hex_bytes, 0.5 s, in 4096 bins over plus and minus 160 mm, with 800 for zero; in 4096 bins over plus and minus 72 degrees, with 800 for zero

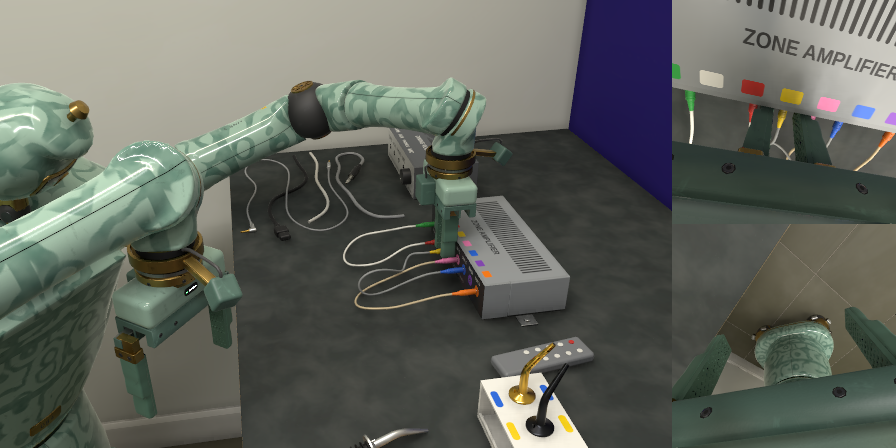R -169 473 557, 0 100 0, -50 0 -87, 110. L 150 531 894, 0 100 0, 16 0 -99, 19. Camera 574, -1 48 88, 100 3 0

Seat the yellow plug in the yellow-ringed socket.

7FF7FF80080080080000064C804552800800800CBB
